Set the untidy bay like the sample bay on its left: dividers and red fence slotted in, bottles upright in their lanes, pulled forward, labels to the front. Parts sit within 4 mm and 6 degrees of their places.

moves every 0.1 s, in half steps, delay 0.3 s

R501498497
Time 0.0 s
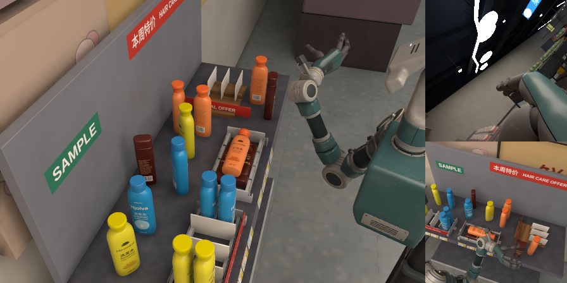C541 R599652555503487599593464493096t515488623i521606624m504606625r487607622l472604602e613737487

hold
R502494496504500500500
R502488496509500499500
R505482497515500498500
R506474499520498498500
R505466497526496496500
R504460495532496495500e547490535
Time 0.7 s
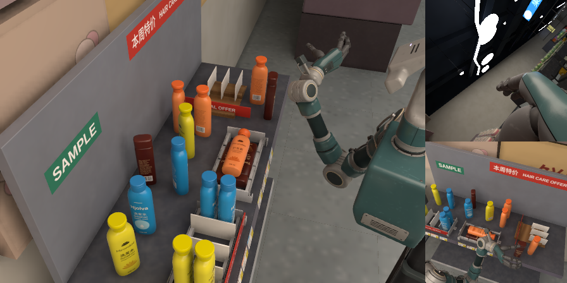C541 R599649555503481598593464491096t515488623i521606624m504606625r487607622l472604602e615737488

R502456492538494493500e557486540
R499450491541490491500e561484543
R494446487544486488500e564480543
R488444484546482484500e570472546
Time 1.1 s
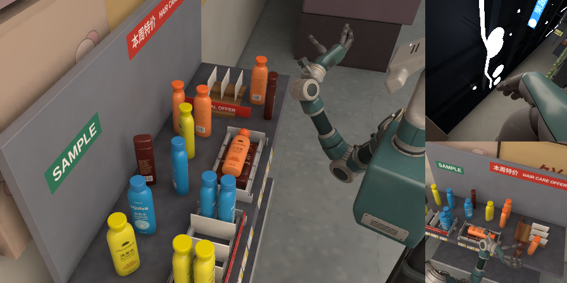C541 R600641554499460592592463485096t515488623i521606624m504606625r487607622l472604602e624735494

R480444479550478482500e576464548
R474446476549474477500
R466450471549468473500
R461454470546464468500
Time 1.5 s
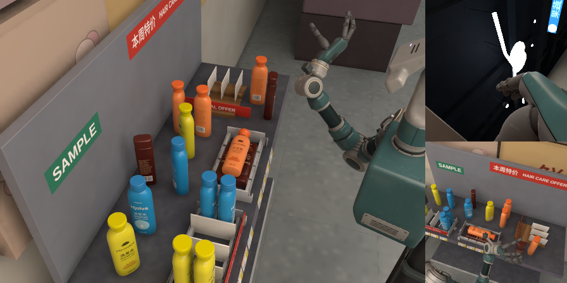C541 R597629551483434573590459484096t515488623i521606624m504606625r487607622l472604602e638730504

R453460468543460462500
R444468466539458456500
R438478467534456452500
R436488468527454448500e570404535
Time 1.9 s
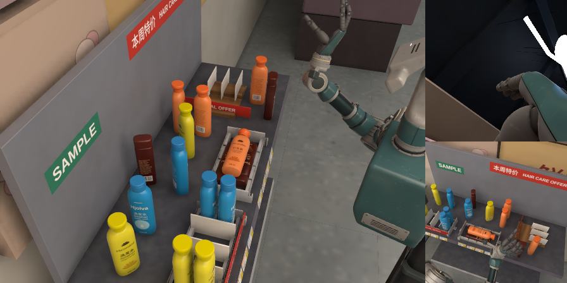C541 R587619544452422540582444489096t515488623i521606624m504606625r487607622l472604602e654717514

R436496471520456444500e561398528
R435504474513458441500e557390524
R435512478507462438500e549382519
R436518483501466436500e537382515
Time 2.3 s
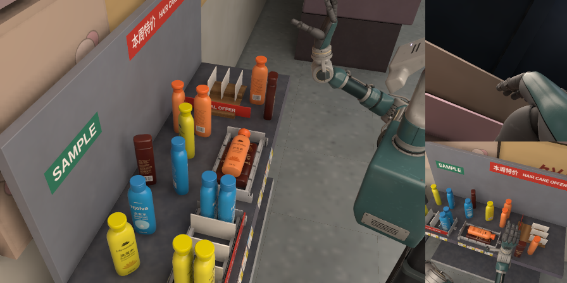C541 R572617536419442504558419498096t515488623i521606624m504606625r487607622l472604602e668698521

R438522486496470435500e525378511
R443526490490476436500
R445526494486482438500
R448526499485488441500
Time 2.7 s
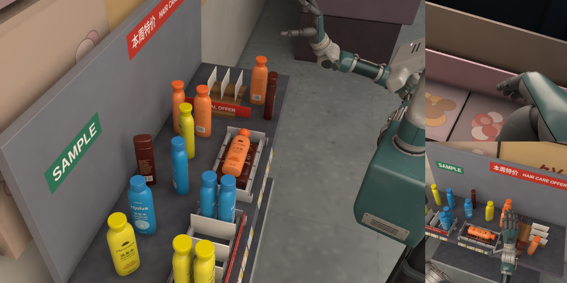C541 R558623532403484480515401506096t515488623i521606624m504606625r487607622l472604602e676673525

R452526501485494444500e492390491
R457524503483500449500e484406489
R461522505484504454500e479408485
R464518506484506458500e477410481
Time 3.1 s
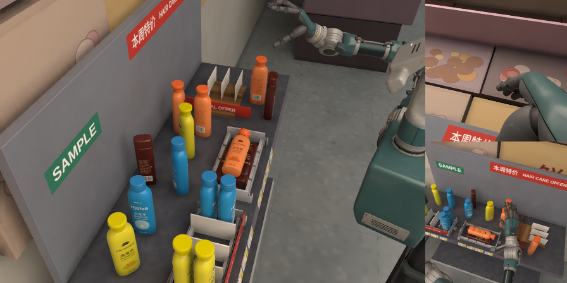C541 R547631531408523470471405515096t515488623i521606624m504606625r487607622l472604602e676648524

R468516505486510462500e471418480
R470514504487510466500e471426480
R474512504488512472500e470436481
R476508503490512476500e470446481
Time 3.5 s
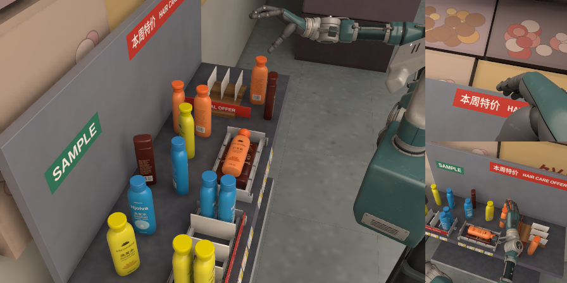C541 R540637533418547469445421527096t515488623i521606624m504606625r487607622l472604602e671629521

R479508501492512479500
R482504501493510485500
R486502499496508489500
R488502500497506490500e483480491
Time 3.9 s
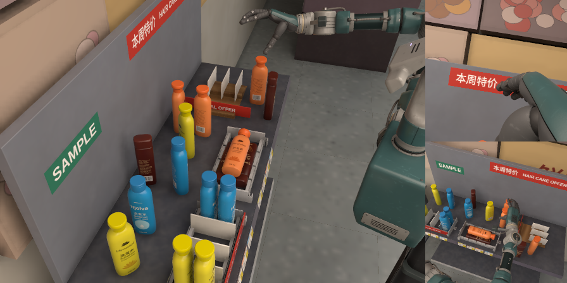C541 R535640534425560471434435538096t515488623i521606624m504606625r487607622l472604602e664617517

R493500500499504494500e489490497
R497500499
R500500496500502500500
hold
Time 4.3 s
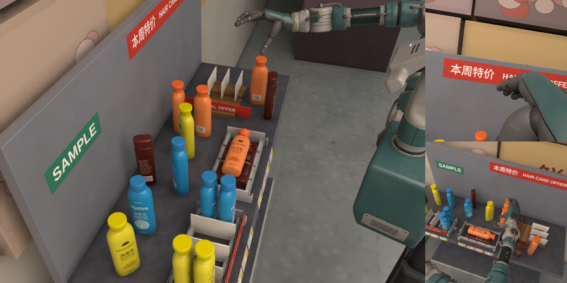C541 R532641535429565473431441542096t515488623i521606624m504606625r487607622l472604602e660612514

hold
hold
R501498497
hold
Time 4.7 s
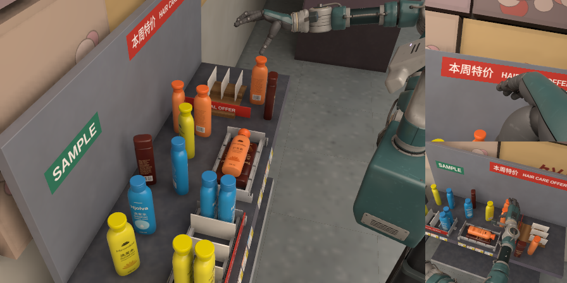C541 R532641535428565473431441543096t515488623i521606624m504606625r487607622l472604602e661612515

R503500498
R508508502500502500500
R518520510500508500500
R528534516497512499500
R535548516497514499500
R538562512497516499500
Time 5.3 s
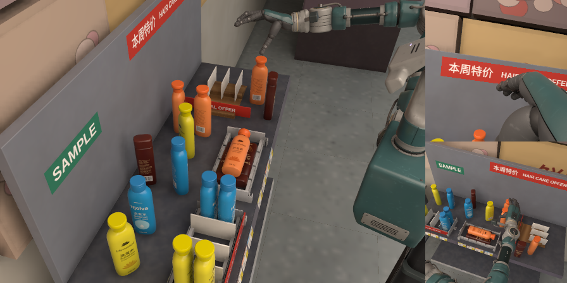C541 R533642536428565474432442544096t515488623i521606624m504606625r487607622l472604602e663615515

R537574503498516497500
R532582490496512493500
R523584472495508491500e533600520
R515584456495504491500e526612519
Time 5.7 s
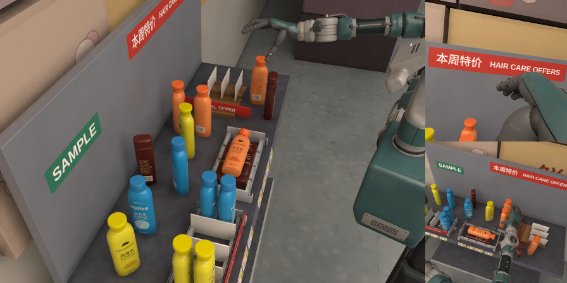C541 R540653540426564481437443552096t515488623i521606624m504606625r487607622l472604602e672630520

R508578444497500490500e515612517
R501566436498498492500e504596511
R496554432498494492500e498586508
R494540436499492494500e490568506
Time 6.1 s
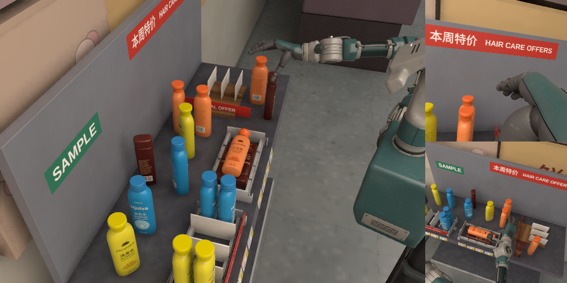C541 R545671534429568483437448557096t515488623i521606624m504606625r487607622l472604602e678652524

R494526448501492495500e490552503
R494516464
R497508479501498497500
R499502491
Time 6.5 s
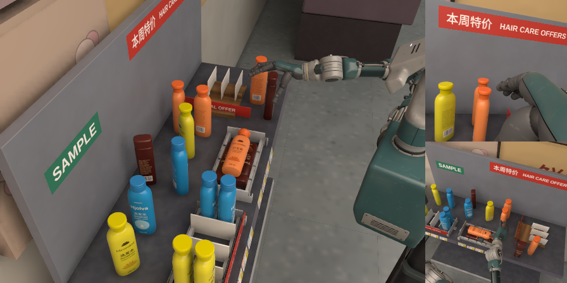C541 R546681521433571479432451555096t515488623i521606624m504606625r487607622l472604602e676669525

hold
hold
hold
hold
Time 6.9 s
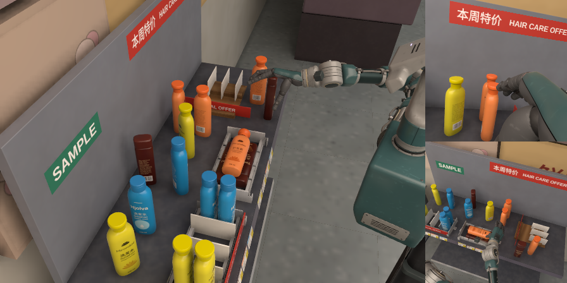C541 R545683518434572479430452553096t515488623i521606624m504606625r487607622l472604602e675671526

R498498497
R497496495
R496496493
hold
hold
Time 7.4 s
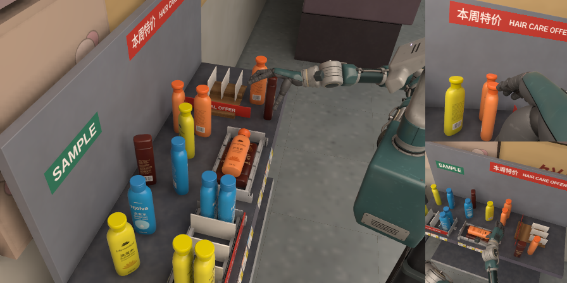C541 R545683518434572479430452554096t515488623i521606624m504606625r487607622l472604602e675672526

hold
R489516490498494492500t500505501i500495501m500495500r500495500l500497502
R477534481495488484500t500510501i500490501m500489500r500489500l500492504
R461554470490482476500t500506502i500496501m500496500r500494500l500495503
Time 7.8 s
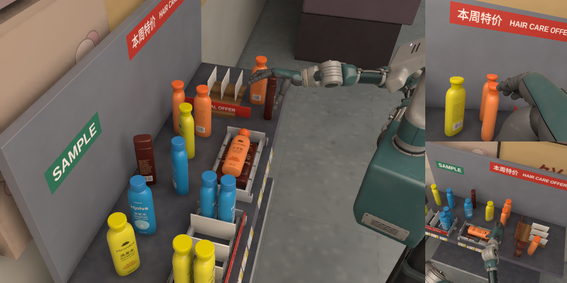C541 R545682518434572479430452554096t515488623i521606624m504606625r487607622l472604602e675673526

R451568462490478468500t500518503i500492502m500494501r500493500l500495503
R447578455490474464500t500504500i500497500m500497500r500498500l501500500
R449580454490472464500t500500499i500497500m500496500r500497500l500498501
R452576455489472467500t500495498m500498500
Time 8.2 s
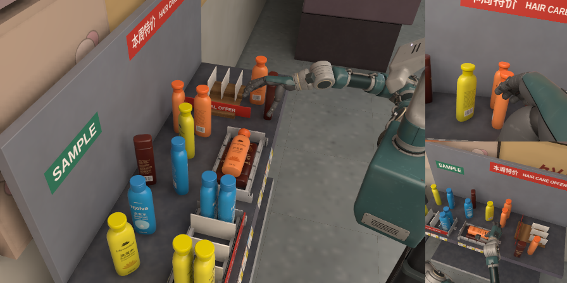C541 R539693513449580468418467547086t515497626i521598626m504599626r488598622l472598606e662687528

R455570460490476468500t500505500i500498500m500497500l500498501
R464556468493482474500t501523501i500489501m500493500
R476538475496486481500t500501500i500501500m500500499
R489518486t500493499i500503499m500502500
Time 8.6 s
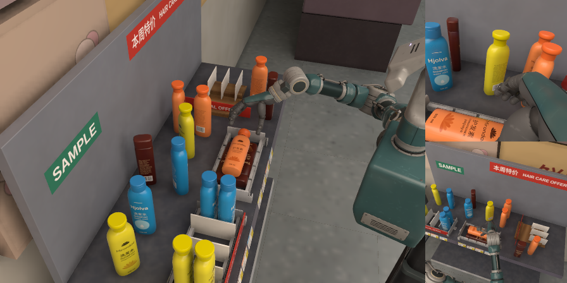C541 R530709504478586454405492531079t515500625i521595626m504595626r488595622l472596607e641697529

R497506495501498497500
R502500499t500493499m500501500
hold
hold
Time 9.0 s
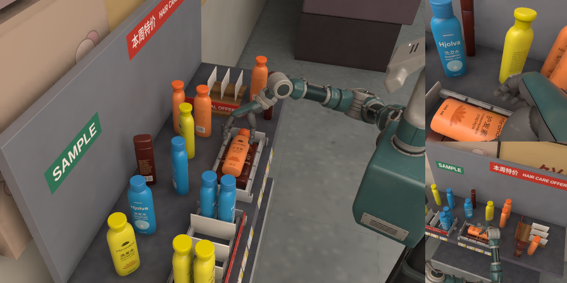C541 R527715501488587451403501525077t515502625i521594626m504594625r488595622l472596607e634699528

hold
R501514495t500502500i500498500m500499500r500498500l500498501
R500530493t500511501i500494501m500497500
R500544488499500503500t500503500i500498500m500499500r500498500
R499548487t500512500i500494500m500496500
